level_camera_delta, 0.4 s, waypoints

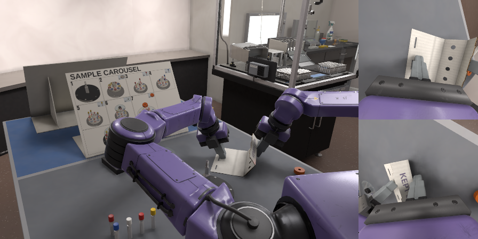R 270 476 859, -30 92 27, 89 37 -27, 0. L 153 493 873, 41 88 24, 90 -34 -27, 0. Base. Camera 511, 0 39 92, 100 -1 0

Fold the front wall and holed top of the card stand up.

R478495508503500509500 L499508500499500500500 B500500500
